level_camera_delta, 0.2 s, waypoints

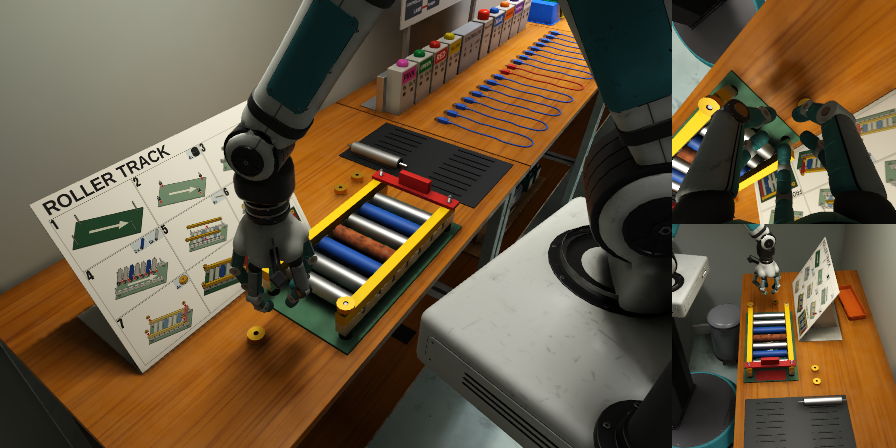R -95 551 526, 0 100 0, -74 0 67, 42, tips 0 -29 147, 28 -9 147, 17 24 147, -17 24 146, -27 -9 146. Base. Camera 662, -1 63 78, 100 1 0

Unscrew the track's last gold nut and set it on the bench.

R522497500499555500499t500500499i500500500m500500500r500501500l499500500 B500500500
